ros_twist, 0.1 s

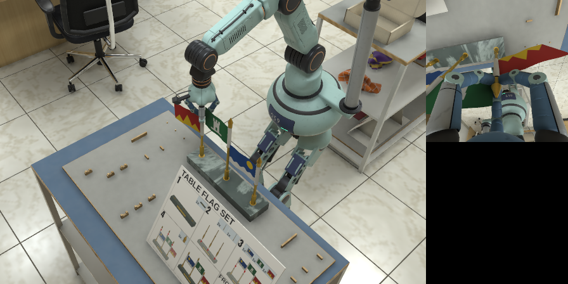R 495 18 1088, -4 -2 -100, -64 -77 4, 8, tips 0 -13 132, 10 6 132, -11 6 132. Base. Camera 1191 853 2137, -45 -51 -73, -76 65 2

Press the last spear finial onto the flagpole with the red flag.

twist: {linear: {x: 0.000, y: 0.000, z: 0.000}, angular: {x: 0.00, y: 0.00, z: 0.00}}
gripper: {position: 0.000}
thumb: {thumb_x: 0.000, thumb_y: 0.000, thumb_z: 0.000}
index: {index_x: 0.000, index_y: 0.000, index_z: 0.000}
middle: {middle_x: 0.000, middle_y: 0.000, middle_z: 0.000}
cmd_vel: {linear: {x: 0.000, y: 0.000}, angular: {z: 0.00}}
